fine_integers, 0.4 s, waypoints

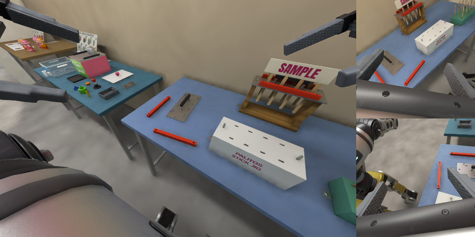R 378 -60 391, -32 80 -51, 93 37 0, 110. L 201 278 388, 68 -59 -43, -73 -54 -42, 110. Base. Head 27 45. Camera 113 37 452, 63 33 -70, 46 -89 0
37850,-6016,39110,-12296,-18103,-6950,11000,20144,27751,38761,21147,-14368,16022,11000,0,0,0,4746,7795

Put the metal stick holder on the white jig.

37840,-5911,39088,-12292,-18110,-6936,11000,20027,27848,38788,21152,-14361,16038,11000,-1,-1,-1089,4747,7795
